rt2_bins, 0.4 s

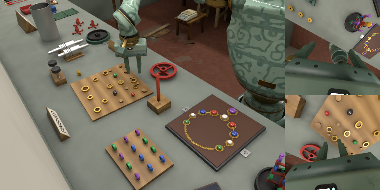R 382 -438 928, 0 0 -100, 53 -85 0, 32. L 457 242 1087, 0 0 -100, 0 -100 0, 110. Base. Camera 944 49 1450, -58 -47 -66, -57 82 -8

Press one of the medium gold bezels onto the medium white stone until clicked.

0 129 124 111 128 128 133 182 128 128 128 128 128 128 0 128 128 128
